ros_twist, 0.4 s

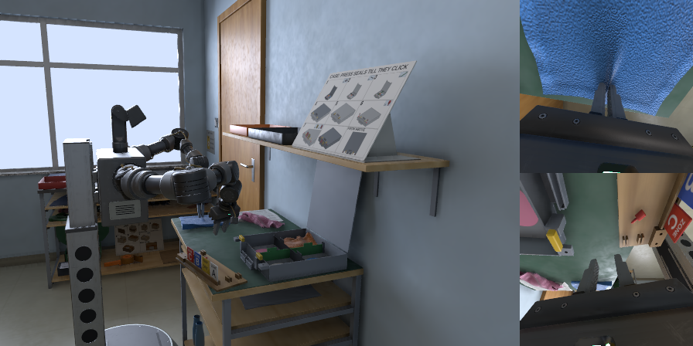R 383 -327 900, -6 47 -88, -96 -26 -8, 30. L 457 243 798, 0 0 -100, -100 6 0, 6. Base. Camera -53 -1699 1381, 40 90 -17, 91 -40 1

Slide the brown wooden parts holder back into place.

right_twist: {linear: {x: -0.084, y: 0.076, z: -0.077}, angular: {x: 0.12, y: 0.19, z: -0.14}}
right_gripper: {position: 0.030}
left_twist: {linear: {x: 0.000, y: 0.000, z: 0.000}, angular: {x: 0.00, y: 0.00, z: 0.00}}
left_gripper: {position: 0.008}
cmd_vel: {linear: {x: 0.000, y: 0.000}, angular: {z: 0.000}}
